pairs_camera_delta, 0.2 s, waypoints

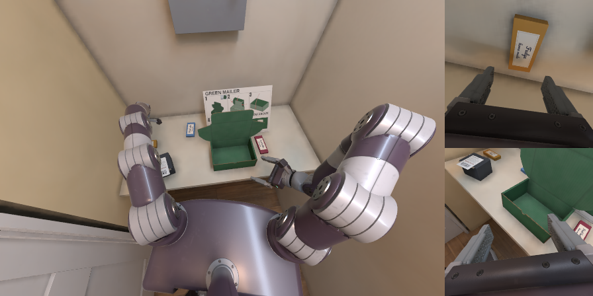R 164 92 686, -66 -16 74, 50 -83 26, 94. L -487 -68 928, -40 57 72, 22 82 -52, 82. Base. Camera 1692, 0 -54 -84

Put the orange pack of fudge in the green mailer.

R: position x=+0 y=+0 z=+0 | L: position x=+0 y=+10 z=+13
